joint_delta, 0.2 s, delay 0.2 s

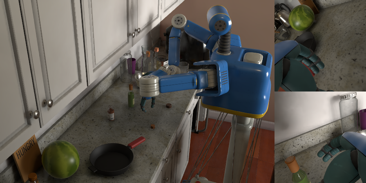R joints 109 38 -131 128 -164 76 30, 551 -52 170, 56 58 -59, 71 -70 0, 68, tips 15 5 125, 21 88 125, 4 88 125. L joints 77 62 -84 137 64 -110 152, 420 210 157, 1 0 -100, -46 -89 -1, 49, tips 15 -15 124, 21 -79 125, 4 -78 125. Torso joints 740. Camera -166 1802 1194, 33 -81 -48, -93 -38 0

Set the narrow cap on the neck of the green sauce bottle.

R411340475381511647687501t500500500i500499499m500500500 L463377414415512512707501t500500500i500500500m500500500
